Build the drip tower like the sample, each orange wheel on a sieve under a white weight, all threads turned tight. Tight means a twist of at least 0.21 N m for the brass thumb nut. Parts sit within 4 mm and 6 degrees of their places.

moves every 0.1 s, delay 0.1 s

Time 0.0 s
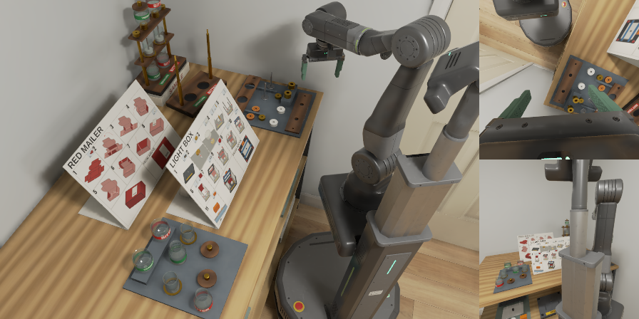C549 R572725542500600500401500488110e609636462

hold
R500497500
R500491500e500491500
R501483499e500482500
R501477499e501478499
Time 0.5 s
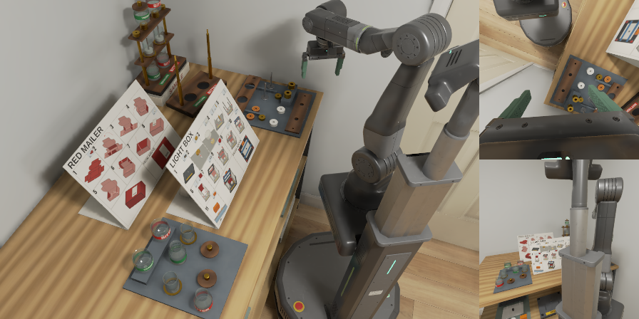C549 R572722542500600500401500488110e609635462

R500475500e501479499
R500476500e500480500
R500478500e500480500
R500480500e500480500
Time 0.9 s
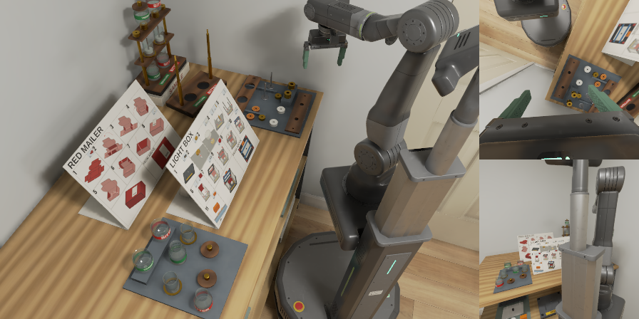C549 R572711542500600500401500488110e609625462

R500482500e500480500
R501486500e499480502
Re499488502
hold
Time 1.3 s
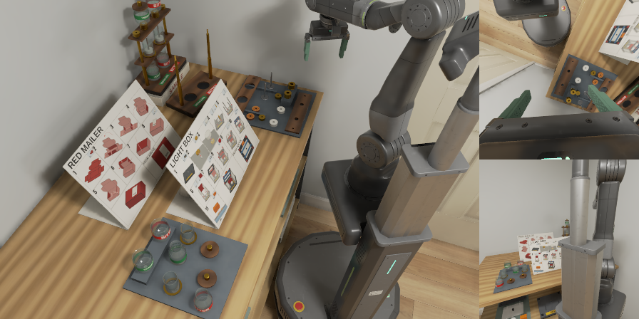C549 R572704542500600500401500488110e609616462

hold
hold
hold
hold
B501499505
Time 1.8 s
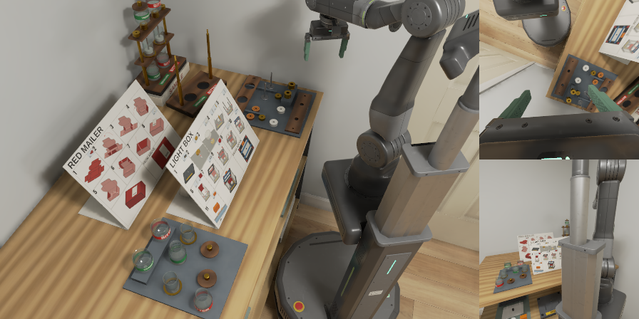C549 R572704542500600500401500488110e609616462

B501497513
B502495521
B504493530
B505491539
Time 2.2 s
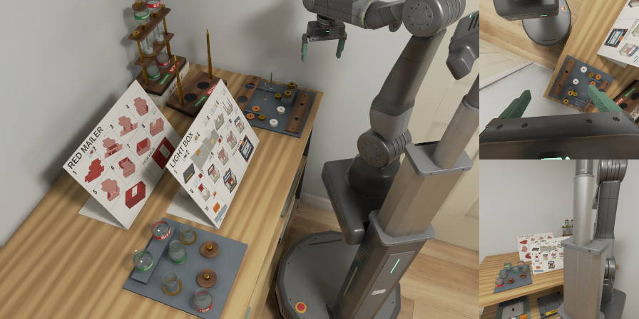C549 R569704541500600500401500483110e609616463

B506489546
B507488553
B508487560
B508485566
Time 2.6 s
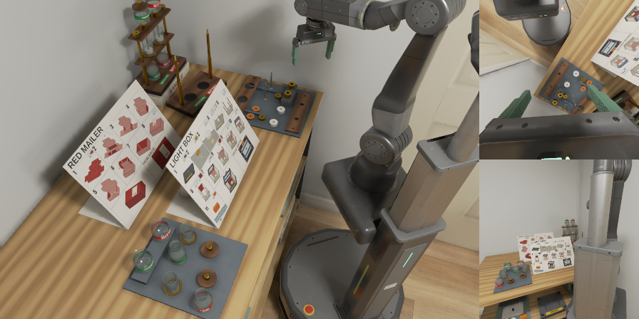C549 R560704537500600500405500468110e611616466

B509484570
B510484574
B510483577
B510482579
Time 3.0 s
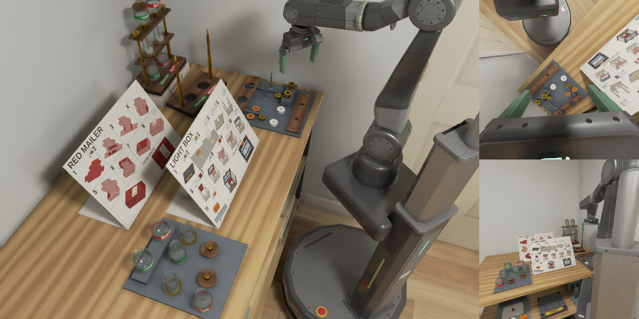C549 R549704530500600500413500451110e613616470

B510482580
B511482580
B511482579
B510483577
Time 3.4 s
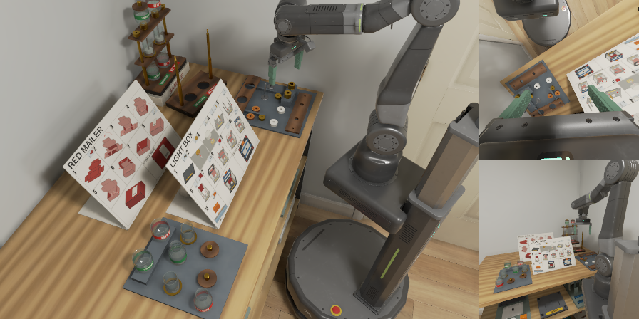C549 R536704516500600500430500429110e614616476

B509484574
B509485570
B509485565
B508486559
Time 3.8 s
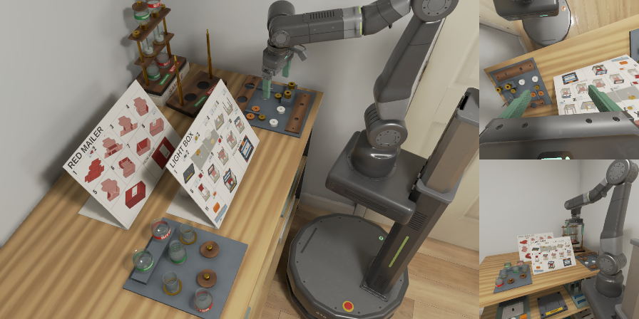C549 R529704503500600500447500415110e614616481

B506488552
B505490545
B505492538
B504494530
